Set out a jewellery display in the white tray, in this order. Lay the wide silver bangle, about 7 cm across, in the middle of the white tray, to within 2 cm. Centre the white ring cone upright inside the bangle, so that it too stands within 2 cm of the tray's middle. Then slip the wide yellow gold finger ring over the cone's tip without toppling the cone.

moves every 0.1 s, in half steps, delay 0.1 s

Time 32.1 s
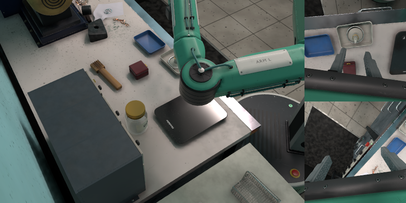C552 R542648542500600501477500403110e606618605 L520682470500600500529500404040e527644378

hold
hold
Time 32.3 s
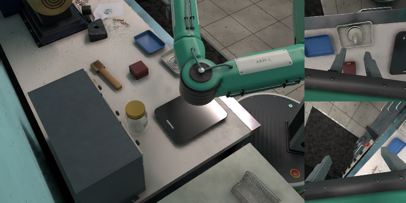C552 R542648542500600501477500403110e606618605 L520682470500600500529500404040e527644378

hold
hold
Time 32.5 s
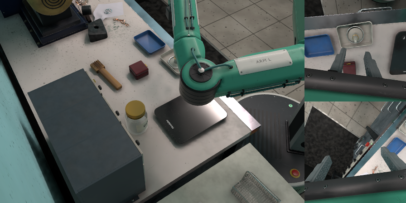C552 R542648542500600501477500403110e606618605 L520682470500600500529500404040e527644378

done
